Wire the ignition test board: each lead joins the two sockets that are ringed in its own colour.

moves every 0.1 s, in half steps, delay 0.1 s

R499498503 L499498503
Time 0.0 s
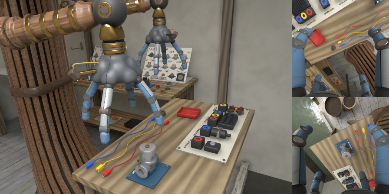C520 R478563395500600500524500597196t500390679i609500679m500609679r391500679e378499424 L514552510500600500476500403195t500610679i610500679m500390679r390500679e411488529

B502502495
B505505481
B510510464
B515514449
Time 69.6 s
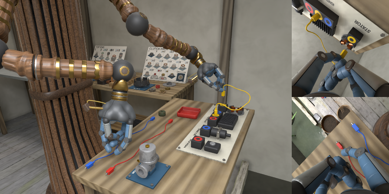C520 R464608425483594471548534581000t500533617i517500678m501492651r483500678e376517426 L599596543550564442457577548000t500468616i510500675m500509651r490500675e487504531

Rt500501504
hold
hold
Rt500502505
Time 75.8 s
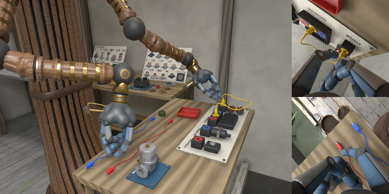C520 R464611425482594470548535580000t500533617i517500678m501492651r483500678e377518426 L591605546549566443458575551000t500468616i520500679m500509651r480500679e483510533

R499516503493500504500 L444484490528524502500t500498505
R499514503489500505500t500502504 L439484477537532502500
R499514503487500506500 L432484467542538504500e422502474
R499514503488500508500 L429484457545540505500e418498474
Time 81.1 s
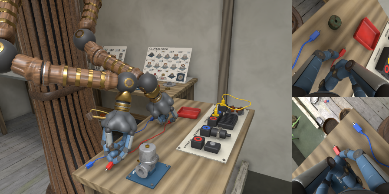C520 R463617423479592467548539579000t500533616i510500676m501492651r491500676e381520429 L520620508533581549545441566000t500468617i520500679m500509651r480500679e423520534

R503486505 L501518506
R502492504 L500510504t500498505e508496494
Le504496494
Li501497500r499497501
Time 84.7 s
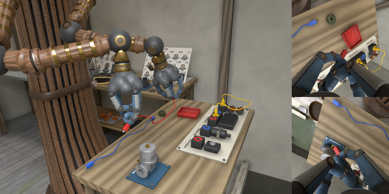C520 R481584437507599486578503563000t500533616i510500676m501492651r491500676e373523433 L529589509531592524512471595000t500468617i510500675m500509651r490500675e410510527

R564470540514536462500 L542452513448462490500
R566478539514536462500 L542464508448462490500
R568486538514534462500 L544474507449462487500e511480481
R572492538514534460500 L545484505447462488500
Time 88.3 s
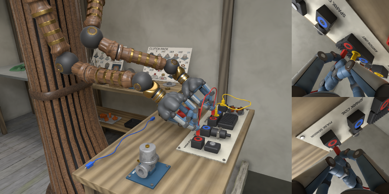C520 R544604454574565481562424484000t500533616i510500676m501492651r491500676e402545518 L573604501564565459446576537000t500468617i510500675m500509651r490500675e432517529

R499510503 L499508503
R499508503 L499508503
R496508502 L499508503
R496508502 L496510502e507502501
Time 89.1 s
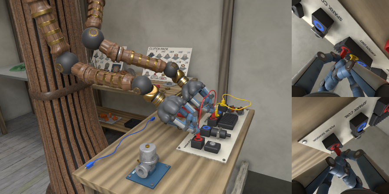C520 R544608454574564481562423484000t500533616i510503676m501492651r491503676e402545518 L573608501564565459446576537000t500468617i510498675m500509651r490498675e433519530

hold
hold
R498508501 L498508501
R496514502 L496512502
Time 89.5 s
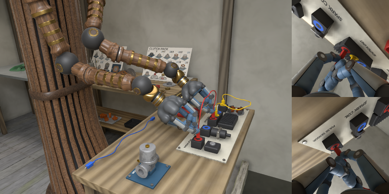C520 R544608454574564481562423484000t500533617i510503676m501492651r491503676e402545518 L573608501564565459447576536000t500468616i510498675m500509651r490498675e433519530

R495518503 L497516504
R495520503 L496518502
R496522502 L496520502
R497524504 L497520504t500498504
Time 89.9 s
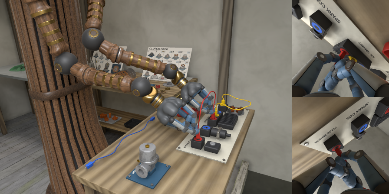C520 R543610454574564481562423484000t500533617i510506676m501492651r491506676e401545517 L572610501564564459447577536000t500468617i510495675m500509651r490495675e433520531

R496522502 L497522504i480507487
R495524503 L496524502i480507486
R496524502 L496524502
R498520501 L498520501t500498505
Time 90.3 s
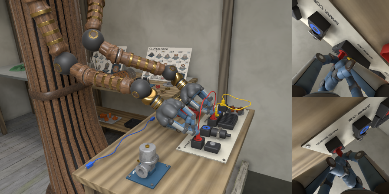C520 R543611454575563480561422484000t500533617i510510675m501492651r491510675e401545517 L572611502565564459447577536000t500468616i510490674m500509651r490490674e433521533

R501512502 L502512499
R503504501 L504502498
R504496500 L505494497
R504490500 L504490498
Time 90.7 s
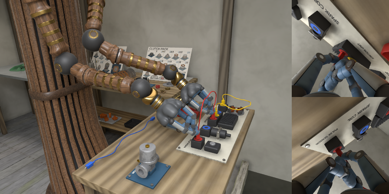C520 R543610454575564481562423484000t500533617i510508676m501492651r491508676e401545517 L572610501564564459447577536000t500468616i510493674m500509651r490493675e433521533

R503490501 L502490499
R498490501 L500490500
hold
R496496502
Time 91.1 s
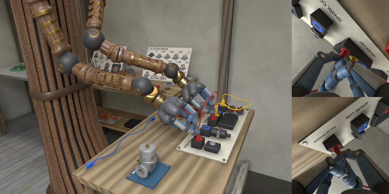C520 R544609454574565481563424484000t500533617i510501676m501492651r491501676e402545518 L573609501564565459446576536000t500468617i510499675m500509651r490499675e433520531

hold
Rt500501504
hold
Ri507500500r493500500
Rt500502505i510500501r490500501
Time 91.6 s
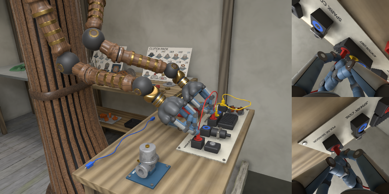C520 R544609454574565481563424484000t500532617i510501676m501492651r491501676e402545518 L573609501564565459446576536000t500468616i510500675m500509651r490500675e433519531

Ri510500501r490500501
Ri511500501r488500502 Lt500498504
Ri504500501r495500502
Ri501500502r498499502
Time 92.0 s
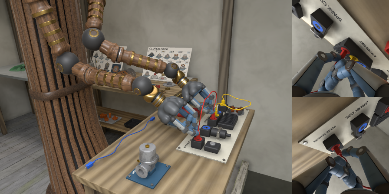C520 R544608454574565481563424484000t500533616i519501676m501492651r481501676e402545518 L573609501564565459446576536000t500468617i510500675m500509651r490500675e433519531

Rr502499502
Rt500502504
Ri498499501
hold
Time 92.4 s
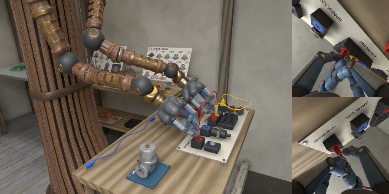C520 R544608454574565481563424484000t500533617i521501678m501492651r479500679e402545518 L573609501564565459446576536000t500468616i510500675m500509651r490500675e433519531

Rt500502505
hold
hold
Li506500500r494500500
Li510500501r490500501
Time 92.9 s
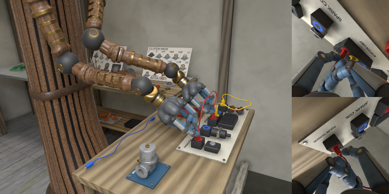C520 R544609454574565481563424484000t500533616i519500679m501492651r480500679e402545518 L573609501564565459446576536000t500468616i510500675m500509651r490500675e433519531

Lt500498505
Rt500501504 Li512500502r489500501
Li505500503r495500503
Li501500503r499500503
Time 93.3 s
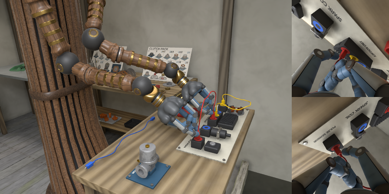C520 R544608454574565481563424484000t500533617i519500679m501492651r480500679e402545518 L573608501564565459446576537000t500468616i519500675m500509651r480500675e433519531

Rt500502505 Lr502500503
Lt500498504
hold
hold
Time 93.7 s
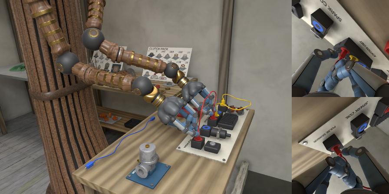C520 R544609454574565481563424484000t500533616i519500679m501492651r480500679e402544518 L573609501564565459446576537000t500468617i521500678m500509651r479500679e433519531

hold
Lt500498505
R488496504t500502504e481506480 L490496507
R470492508e444516450 L476490514
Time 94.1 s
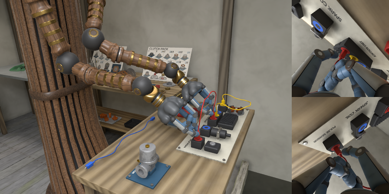C520 R544609454574565481563424484000t500532617i519500679m501492651r480500679e402545518 L573609501564565459446576537000t500468616i521500678m500509651r480500679e433519531

R459486507e423518422 L466484517i499500501
R458484505500496500500t500502505 L467484514502502499500
R462488503499496503500e435504392 L469490513504504500500t500498504e480492496
R465488502499496503500e449496407 L472492512505504502500
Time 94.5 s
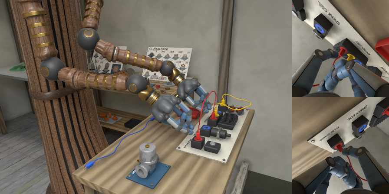C520 R537606455574565481563424485000t500533616i519500679m501492651r480500679e387548500 L567606504564565459447576537000t500468617i520500679m500509651r480500679e426519532

R461488502498492505500 L471492514508508503500
R446488500495484516500 L461488515515518504500
R432484498490476525500 L449484519525526505500t500498505
R423482493489470532500t500501504 L440482514535536507500
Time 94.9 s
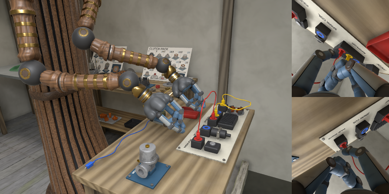C520 R528604455570569483569428491000t500533617i519500679m501492651r480500679e375546480 L560604506559569459449572547000t500468616i520500679m500509651r480500679e421518531

R419482489487466538500e478470410 L436484510540542509500
R419484485485462541500t500502505e488466412 L437486509544544512500e481494498
R418486483485462541500 L438486506544544512500e484494499
R418488483486462543500 L436490502544544512500t500498504e482500504
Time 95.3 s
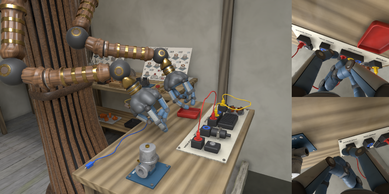C520 R509602452553584490584449516000t500532616i519500679m501492651r480500679e368539460 L545601509544583466464551578000t500468617i520500679m500509651r480500679e414517533

R417490481486462543500 L436490502546546511500e483502511
R420492482486462543500 L436492501546546511500e486504512
R420496482486462543500 L436496501543546510500e487506513
R418500483486462543500 L435502503543546510500t500498505
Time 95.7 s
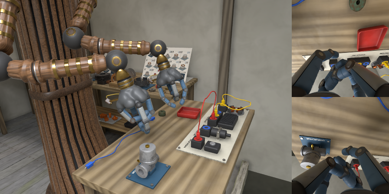C520 R490600447528596490587479545000t500533617i519500679m501492651r480500679e367530442 L531600510528595484492519598000t500468616i520500679m500509651r480500679e409517535

R416502484485464541500t500501504 L433504504546544511500
R412508485485464541500 L430508503546544511500
R412512485485464541500 L430514503543542510500
R415516486487470538500t500502505 L432518507538538508500
